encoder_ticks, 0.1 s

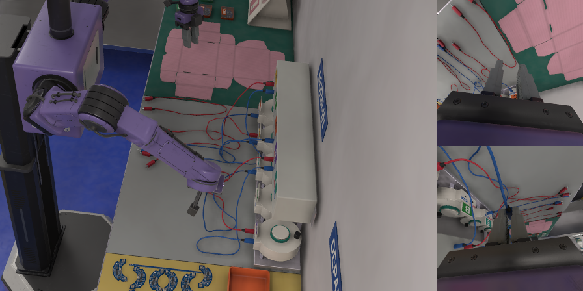R joints 140 32 5 102 24 -49 -96, 505 -231 985, 6 57 -82, -99 11 0, 11. L joints 149 107 42 126 -53 -119 26, 387 400 1032, 13 -11 -98, 64 77 0, 27. Torso joints 800. Base. Camera 500 -1442 2329, 1 72 -70, 99 7 9
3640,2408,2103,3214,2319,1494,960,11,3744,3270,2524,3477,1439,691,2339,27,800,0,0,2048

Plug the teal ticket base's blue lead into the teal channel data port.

3692,2366,2064,3265,2408,1707,1051,0,3744,3269,2526,3476,1442,689,2340,27,799,0,0,2048
